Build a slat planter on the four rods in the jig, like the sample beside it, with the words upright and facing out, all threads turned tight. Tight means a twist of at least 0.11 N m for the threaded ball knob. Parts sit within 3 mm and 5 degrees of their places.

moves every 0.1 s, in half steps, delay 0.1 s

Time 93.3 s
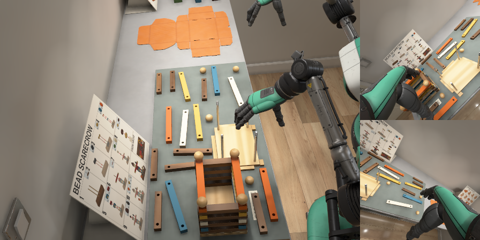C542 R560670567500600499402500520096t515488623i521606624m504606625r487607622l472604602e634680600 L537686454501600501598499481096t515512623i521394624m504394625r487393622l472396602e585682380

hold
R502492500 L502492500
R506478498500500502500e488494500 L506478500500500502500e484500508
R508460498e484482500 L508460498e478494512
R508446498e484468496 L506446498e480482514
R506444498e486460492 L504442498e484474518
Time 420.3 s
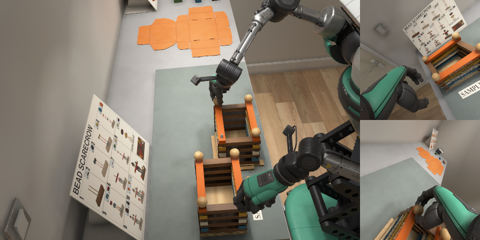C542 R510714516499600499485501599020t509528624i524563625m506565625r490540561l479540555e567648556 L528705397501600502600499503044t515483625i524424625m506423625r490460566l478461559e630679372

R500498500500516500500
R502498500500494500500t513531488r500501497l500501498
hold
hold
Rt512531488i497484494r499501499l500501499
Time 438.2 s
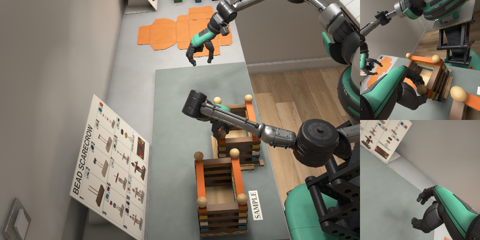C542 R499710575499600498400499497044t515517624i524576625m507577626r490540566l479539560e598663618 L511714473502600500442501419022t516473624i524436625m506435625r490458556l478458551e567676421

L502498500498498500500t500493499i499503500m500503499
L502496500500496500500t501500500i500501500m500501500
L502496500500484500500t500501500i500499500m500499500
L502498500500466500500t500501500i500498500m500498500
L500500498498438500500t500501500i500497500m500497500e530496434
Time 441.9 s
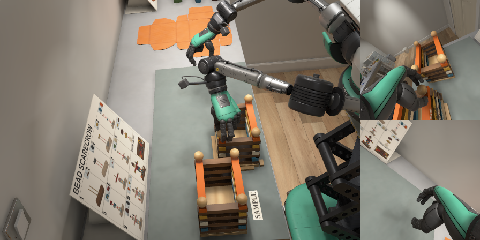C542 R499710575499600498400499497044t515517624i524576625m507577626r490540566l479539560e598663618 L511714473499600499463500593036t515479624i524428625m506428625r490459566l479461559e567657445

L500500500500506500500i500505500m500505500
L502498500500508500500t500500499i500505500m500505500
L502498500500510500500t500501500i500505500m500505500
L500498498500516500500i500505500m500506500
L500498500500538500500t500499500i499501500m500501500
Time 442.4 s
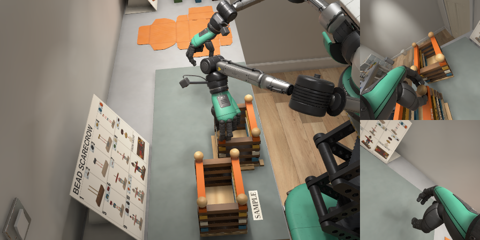C542 R499710575499600498400499497044t515517624i524576625m507577626r490540566l479539560e598663618 L511714473499600499470500595026t515476624i524435626m506435626r490459566l479461559e567656444

L500500500500562500500t500493499i499503499m500503498r500500499l500500499e514470464
L500500500500590500500t501487497i499505498m500505497r500500497l500500497
L500498500500612498500t501486497i499507498m499507497e530462422
L500498500500622498500r500500497l501500497
L500498500500624500500t501486497i499508498m500508498r500500497l501499497e540482400
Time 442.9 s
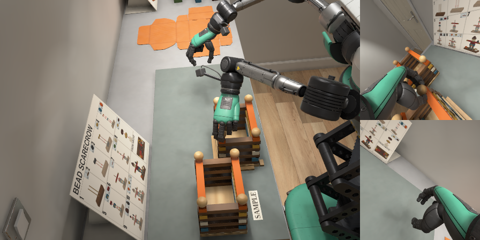C542 R499710575499600498400499497044t515517624i524576625m507577626r490540566l479539560e598663618 L511715473499600500549500587022t516474624i524436625m506437625r490459563l479461556e573648428

L502498500502624500500
L502498500500624500500m500507497r500500497l500500498e546512394
L502498500500622500500r500500497l500500498
L502498500500622500500e542538412
L502498500502612498500t500486496r500499497l500499498
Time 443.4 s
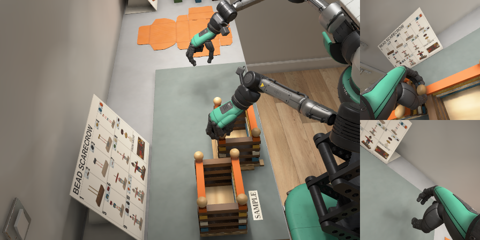C542 R499710575499600498400499497044t515517624i524576625m507577626r490540566l479539560e598663618 L511715473500600501600500508022t516473624i524437626m506437625r490460559l479460553e582650407

L502498500502602498500
L500498500502596500500
L500498502502596500500r499499499l500499499
L498498502500596500500e478574498
L498498500500602500500e462588516
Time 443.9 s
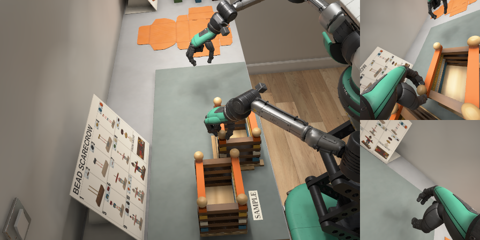C542 R499710575499600498400499497044t515517624i524576625m507577626r490540566l479539560e598663618 L511715473502600501569499428022t515474624i524437625m506437625r490458556l478459551e586662395

L500498498500612500500
L500498498500620500500
L500498500500624500500
L502498500500614500500e442504600
L502498500500600500500
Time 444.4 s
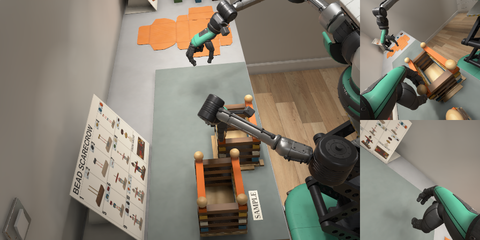C542 R499710575499600498400499497044t515517624i524576625m507577626r490540566l479539560e598663618 L511715473502600500477500403022t516473624i524437626m506437625r490458556l478459551e573677407

L502498500498568500500e468486576
hold
hold
Lt499489497i499506498m500505498r500499499
L500498500498500500500t499491498m500504499
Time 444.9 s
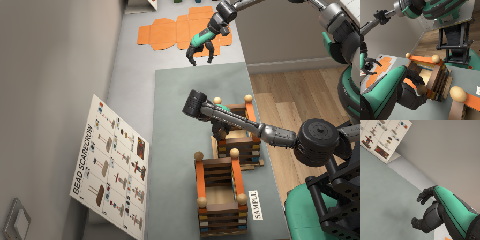C542 R499710575499600498400499497044t515517624i524576625m507577626r490540566l479539560e598663618 L511715473502600500442501419022t515474624i524437625m506437625r490458556l478459551e567676421

hold
Lt500494499i499503499m500503499
L500496500500498500500t500498500i500501500m500501500
L500496500500488500500t500501500i500499500m500499500
L500498498500470500500i500499500m500499500
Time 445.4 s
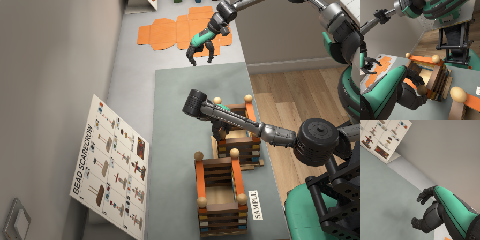C542 R499710575499600498400499497044t515517624i524576625m507577626r490540566l479539560e598663618 L511715473502600499443500418024t515475625i524436626m506436626r490457556l478459551e567676422

L500498498500448500500t500501500i500498500m500498500
L500500496500418502500t500502500i500497500m500497500e544496412
L502500498500396502500t500506500i500492500m500492499r500501502l500501501
L502498498500386500500t500504500m500494500r500501504l500501503
L502498500502386500500t500501500i500496500m500496500r500503505l501502506e558472428
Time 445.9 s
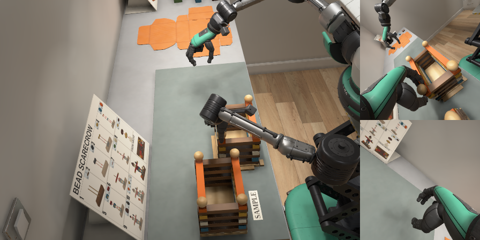C542 R499710575499600498400499497044t515517624i524576625m507577626r490540566l479539560e598663618 L511715473502600499503499400034t515479625i524430626m506430625r490458557l478459551e575675406

L500498500502392502500m500499500r500501506l500500504
L502498502502398502500l500500502
L502500502500400502500r500500504l500500502
L502500502500398500500r500500502
L500498500500394500500r500500502e496454520
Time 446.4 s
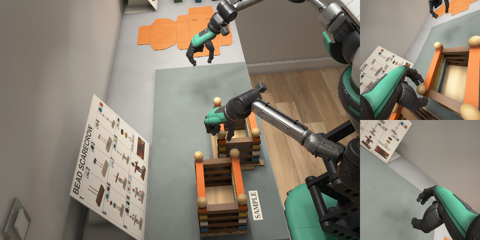C542 R499710575499600498400499497044t515517624i524576625m507577626r490540566l479539560e598663618 L511715473502600501586499449037t515479625i524428626m506428625r490460564l478460557e585665395

L500498500500390500500l501500502
L498498500500386502500r500500501
L498498500498384502500r500500501e456460580
L500500500498382500500
L500498500498382500500
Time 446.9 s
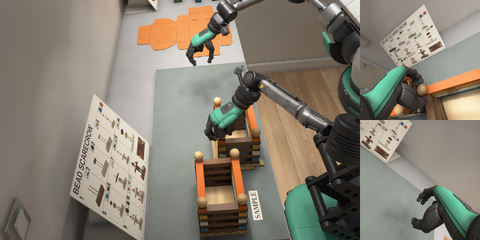C542 R499710575499600498400499497044t515517624i524576625m507577626r490540566l479539560e598663618 L511714473500600502594500534036t515479625i524428626m506428625r490460566l479460559e580657405

L502502500498382498500e454496602
L502500500498382498500e464492604
L504502500498384498500e476478614
L502498502498384500500e482490606
L502498502500392500500
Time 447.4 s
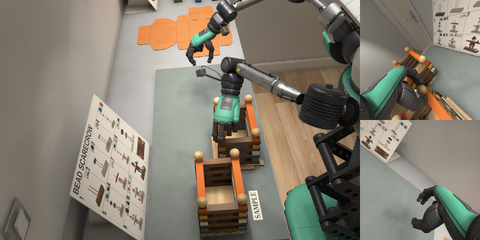C542 R499710575499600498400499497044t515517624i524576625m507577626r490540566l479539560e598663618 L511715473498600500510500600036t515479625i524428626m506428625r490460566l479460559e569653435

L502496502500406500500e484528564
L502500500500436498500
L500498500500470500500e498506522
hold
hold
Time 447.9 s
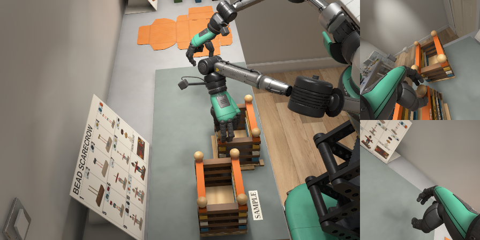C542 R499710575499600498400499497044t515517624i524576625m507577626r490540566l479539560e598663618 L511714473499600499462500593036t515479625i524428626m506428625r490460566l479460559e567657445

hold
hold
L500500500500502500500t500496500i499504500m500503500
L500502500500504498500t500494500i499506500m500505500
L500500500500506500500i500506500m500505500
L502500500500508500500t500495500i500506500m500505500
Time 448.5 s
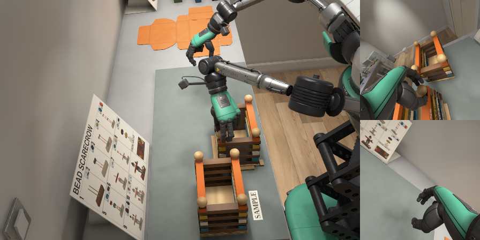C542 R499710575499600498400499497044t515517624i524576625m507577626r490540566l479539560e598663618 L511714473499600499464500593031t515476625i524431626m506430625r490460566l479460559e567657445

L502498498500510500500t500500499i500506500m500505500
L500500498500518500500t500501500i500501500m500505500
L500500500500538500500t500496499i500503499m500501499
L500498500500562500500t500489498i499504499m500502499r500500498l500500499e516468464
L500498500500590500500t501484496i499507498m500504498r500500497l500500497
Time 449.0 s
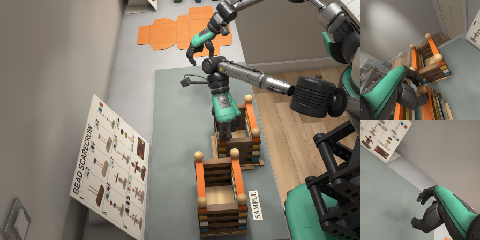C542 R499710575499600498400499497044t515517624i524576625m507577626r490540566l479539560e598663618 L511715473499600499479500598025t515475625i524436626m506436626r490460566l479460559e568655442

L500498498500612500500t501484496i499508498m500506498
L500498498500622500500r500500497e536470406
L500498498500624500500r500500497l501499498
L500498500500622498500l501499498
L500498500500622498500r500500497l501499498e544514396
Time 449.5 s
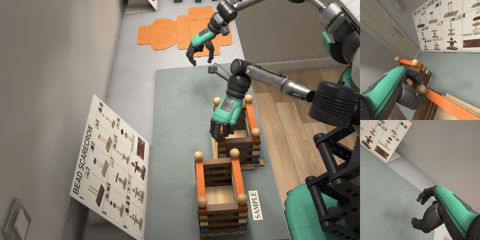C542 R499710575499600498400499497044t515517624i524576625m507577626r490540566l479539560e598663618 L511715473499600501567500574022t515473624i524436626m506436625r490460562l479460556e575648422

L502498500502624500500t501485496l500500498
L502498500502622500500r500499497l500500498e544540408
L500498500502612500500
L500498500502602500500i498509497m500507497r500499498l500499498e520542454
L500498500502596498500
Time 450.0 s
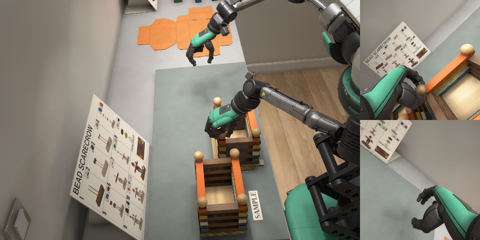C542 R499710575499600498400499497044t515517624i524576625m507577626r490540566l479539560e598663618 L511715473501600500598499478022t515472624i524436626m506435625r490459558l479459553e585655399

L500498500502596500500
L500498500502596500500t502485496r500499499e478578496
L500496500500602500500e460594516
L500498500500612500500
L500498500500620500500
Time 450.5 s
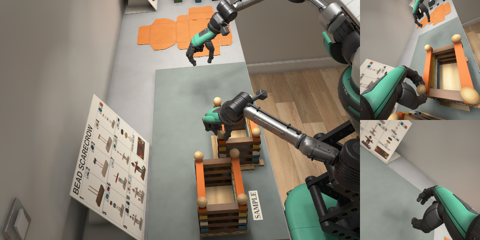C542 R499710575499600498400499497044t515517624i524576625m507577626r490540566l479539560e598663618 L511715473502600500548499412022t516473624i524436626m507436625r490458557l478458551e582671396

L500498500500622500500
L500498500500614500500e444500600
L500498500500600500500
L502496500498568500500
L502496500498532500500
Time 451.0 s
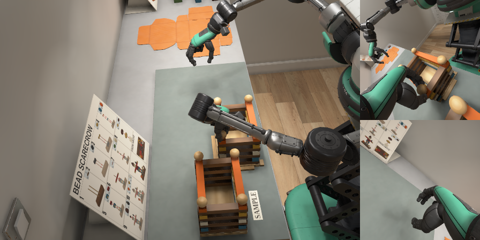C542 R499710575499600498400499497044t515517624i524576625m507577626r490540566l479539560e598663618 L511715473502600500453501412022t516473624i524436626m507436625r490458556l478458551e568677417

Le498488510
hold
hold
Lt499485496i499508498m499506498r499499499
hold
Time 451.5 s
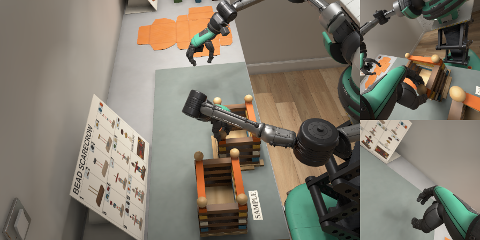C542 R499710575499600498400499497044t515517624i524576625m507577626r490540566l479539560e598663618 L511715473502600499441500419022t516473624i524436626m507436625r490458556l478458551e567676421

L500496500
L500494500
hold
hold
hold
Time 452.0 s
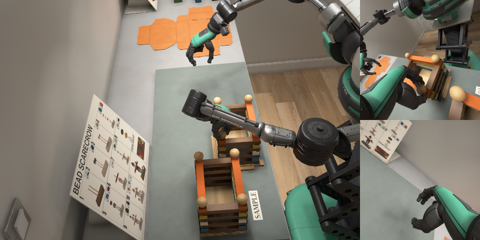C542 R499710575499600498400499497044t515517624i524576625m507577626r490540566l479539560e598663618 L511715473502600499441500419022t515472624i524436626m506435625r490457556l478458551e567676422

L502494500500496500500t501490497i499506498m500504498
L502494500500490500500t500497500i500502500m500501500
L502494500500474500500t500501500i500499500m500499500
L502496500500454502500t500501500i500499500m500499500
L502498500500424502500t501501500i500498500m500498500
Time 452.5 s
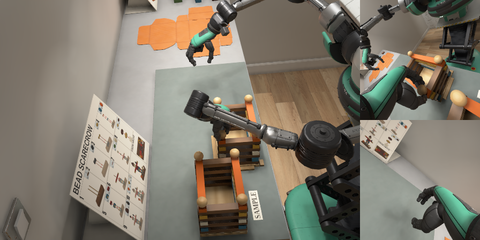C542 R499710575499600498400499497044t515517624i524576625m507577626r490540566l479539560e598663618 L511714473502600499452500412025t514475625i524435626m506434626r490457556l478458551e568676419

L502500498500400500500t501501500i500497500m500498500e554492404
L500500498500388500500t501505500i500492500m500494500r500501502l500501501
L500498500502386502500i500494500r500501504l500501503
L502500502502390502500t500503500l500501503e552470442
L502500500502396502500r500501506l501502506
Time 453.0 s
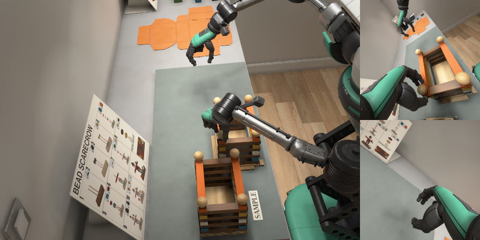C542 R499710575499600498400499497044t515517624i524576625m507577626r490540566l479539560e598663618 L511714473502600500538499407037t515479625i524427626m506428626r490458559l478459553e580674399

L502500500502400500500l500500503
L500498502502400500500t500499500r500499503l500500503e514454500
L500498500500396500500r500500502l500500502
L500498500500390500500r500500502l501501503
L500500500500386500500r500501502l501500501
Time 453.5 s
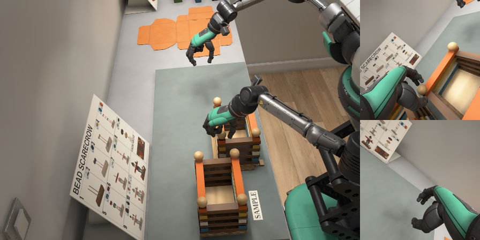C542 R499710575499600498400499497044t515517624i524576625m507577626r490540566l479539560e598663618 L511714473501600502596499471037t515479625i524427626m506427626r490459564l478460558e585663395

L500500500498384500500l501500501e456464576
L500500500498382500500
L500500500498382500500e452474600
L500498502498382500500
L502498502498384498500e460492606
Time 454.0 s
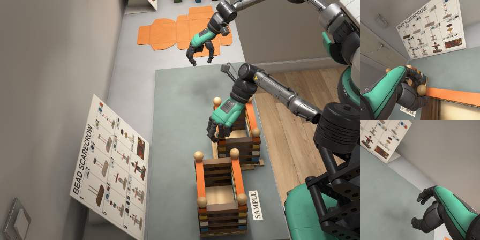C542 R499710575499600498400499497044t515517624i524576625m507577626r490540566l479539560e598663618 L511714473499600502575500566036t515479625i524427626m506427626r490459566l479461560e576656413

L504504502498384498500e472486610
L502500500498384498500e482486608
L502500500500390500500
L500496502500404500500
L502500500500428500500e488520552
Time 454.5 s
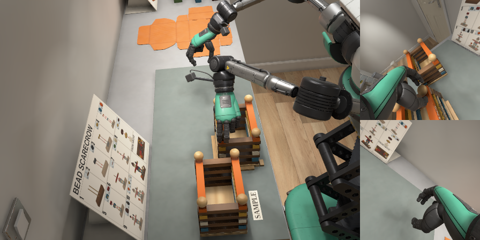C542 R499710575499600498400499497044t515517624i524576625m507577626r490540566l479539560e598663618 L511714473498600500486500599036t515479625i524427626m506427626r490459566l479461560e568654438

L502498500500462500500
hold
hold
hold
hold
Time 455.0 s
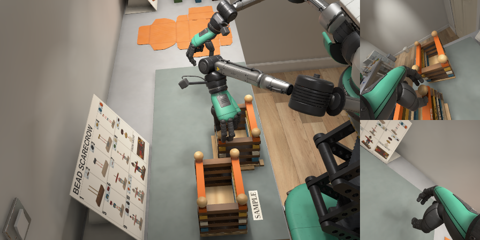C542 R499710575499600498400499497044t515517624i524576625m507577626r490540566l479539560e598663618 L511714473498600499463500593036t515479625i524427626m506427626r490459566l479461560e567657445

hold
L500504500
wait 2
L500500500
hold
Lt500497500i499505500m500503500
L500500500500502500500t500494500i499508500m500506500
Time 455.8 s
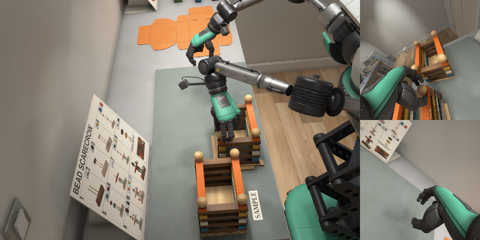C542 R499710575499600498400499497044t515517624i524576625m507577626r490540566l479539560e598663618 L511715473498600499463500593036t515479625i524427626m506428626r490459566l479461560e567657445

L500500498500504500500i500508500
L500500498500506500500t500495500i500508499m501506500
L500498500500508500500t500499500i500508499m501506500
L502498500500510498500i500502499m500506499
L502498500500516500500t500493499i499504499m500502499
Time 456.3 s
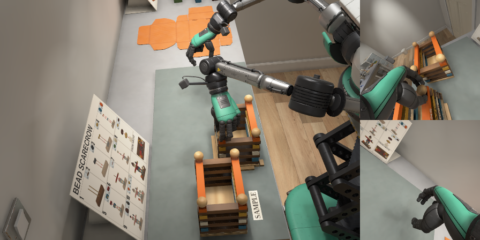C542 R499710575499600498400499497044t515517624i524576625m507577626r490540566l479539560e598663618 L511715473499600499467500595024t515475625i524436626m507435626r490459566l479461560e567657444

L500498500500536500500t500487497i499506498m499503498r500500498l500500498
L500498500500560500500t501486496i499507498r500500497e512474464
L500498500500588500500t501488497m500504498l501500497
L500498498500610500500r500500497e530460424
L500498498500620500500t501488497i499508498m500505498r500500497l501499498
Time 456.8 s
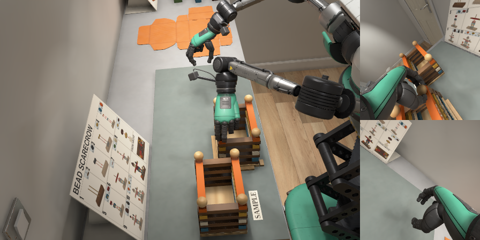C542 R499710575499600498400499497044t515517624i524576625m507577626r490540566l479539560e598663618 L511715473499600500517500599022t515473625i524436626m506435625r490459563l479461557e569652437

L500498500500622500500t501486496m500506498l500500498e540480402
L500498500500624500500t501484496i498509498r500500497l500500498
L502498500502624498500l500500498e548510392
L502498500502624498500i498509497r500499497l500499498
L502498500500622500500l500499498
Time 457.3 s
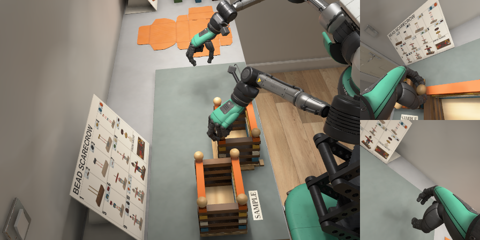C542 R499710575499600498400499497044t515517624i524576625m507577626r490540566l479539560e598663618 L511715473501600501595499531022t515473625i524436626m506435625r490460559l479460554e580649412

L502498500500612500500e534546426
L500498500502602500500r500499498l500499498
L500498500502596500500
L500498500502594500500
L498498502502596500500e480572496
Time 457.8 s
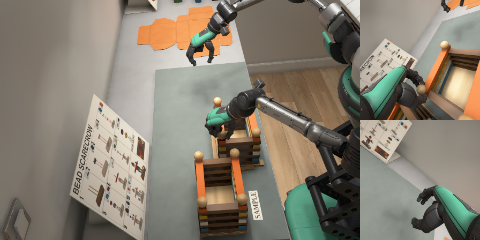C542 R499710575499600498400499497044t515517624i524576625m507577626r490540566l479539560e598663618 L511715473501600501581499442022t515473625i524437626m506435625r490458556l478459551e586660396

L498498500500602498500e462588516
L500498498500610498500
L502498500500618500500
L502498500500624500500
L502498500500616500500e440506600
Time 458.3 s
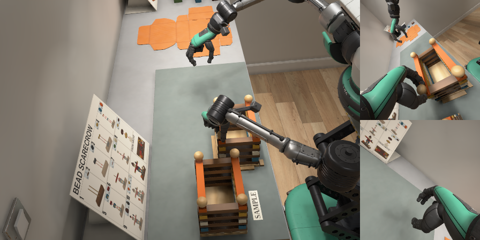C542 R499710575499600498400499497044t515517624i524576625m507577626r490540566l479539560e598663618 L511715473502600500501500400022t516473625i524436626m506435625r490458556l478459551e577676402

L502498500500602500500e448488602
L502498500500570500500
L502496500498534500500
hold
Lt500487497i499508498m500505498r499499500
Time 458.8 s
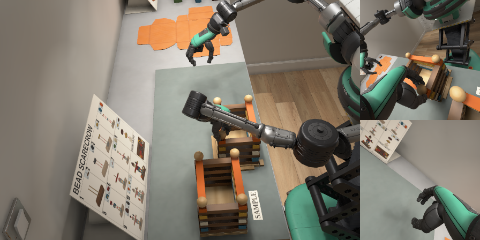C542 R499710575499600498400499497044t515517624i524576625m507577626r490540566l479539560e598663618 L511715473502600499442501419022t516473625i524436626m506435625r490458556l478459551e567676421

Lt500490497i499507498m500504498
hold
Lt500489497
L502494500
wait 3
L500494500500498500500t500492498i499505499m500503499
L502494500500492500500t500497500i500502500m500501500
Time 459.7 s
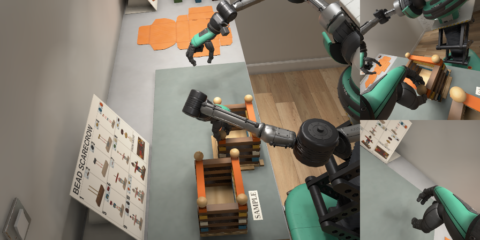C542 R499710575499600498400499497044t515517624i524576625m507577626r490540566l479539560e598663618 L511715473502600499442500418022t515473624i524437626m506435625r489457556l478459551e567676421

L502494500500474500500t500501500i500499500m500499500
L502496498500454502500t500501500
L502498498500424502500t501501500i500498500m500498500e536496420
L502500498500400500500t501502500i500498500m500497500
L500500498502386500500t500505500i500493500m500494500r500501501l500501501
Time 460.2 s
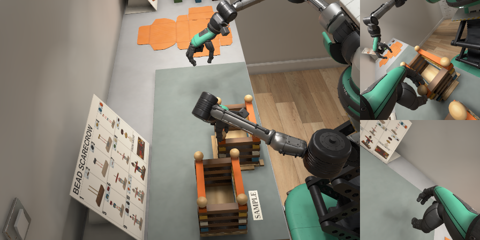C542 R499710575499600498400499497044t515517624i524576625m507577626r490540566l479539560e598663618 L511714473502600499479499402027t515476625i525434626m506433625r489457556l478459551e571676412

L500500500502386502500i499493500r500501504l501502503e560474424
L502500500502390502500t500502500l501502505
L502498502502396502500i499498499r500501507
L502502502502400500500
L500500502500400500500r500501505l500500502e512456502
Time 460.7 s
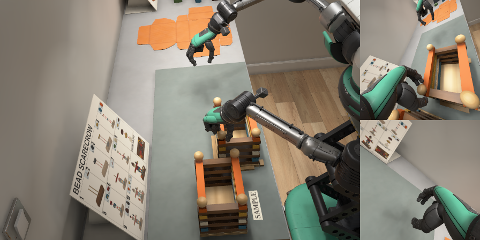C542 R499710575499600498400499497044t515517624i524576625m507577626r490540566l479539560e598663618 L511715473502600501574499433037t515480625i524427625m506428625r490459563l479461556e585668394

L500500500500396500500r500500502
L500498500500390502500r500500502l500500502
L500500500500386500500e468458556
L498498500500384500500l501500502
L498498500498384500500
